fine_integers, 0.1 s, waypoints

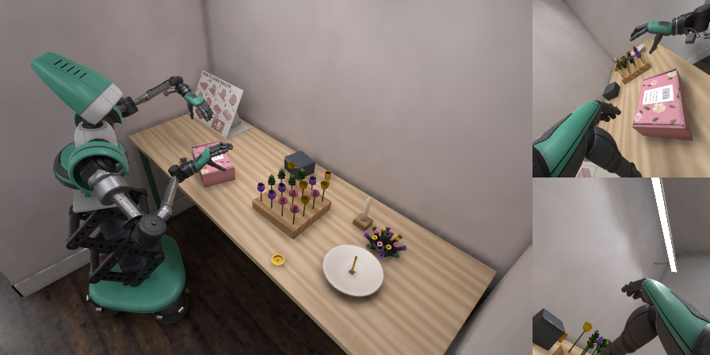R 534 -178 214, 93 -19 -33, 35 8 93, 96, tips 15 -12 123, 21 106 124, 4 106 126, -13 107 122, -27 102 104. L 514 244 198, 13 -16 -98, -56 80 -20, 96, tips 15 12 123, 21 -106 124, 4 -106 125, -12 -107 122, -28 -105 102. Base. Camera 271 -1274 1026, 29 71 -64, 92 -38 -1
53442,-17787,21415,14410,13714,8107,9600,1455,-1185,12292,2123,10615,12398,374,10625,12556,-1278,10690,12165,-2716,10161,10369,51384,24358,19827,-9128,29148,-2962,9600,1488,1205,12305,2131,-10585,12392,399,-10611,12536,-1250,-10665,12179,-2820,-10451,10214,0,0,0

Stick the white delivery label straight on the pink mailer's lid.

done
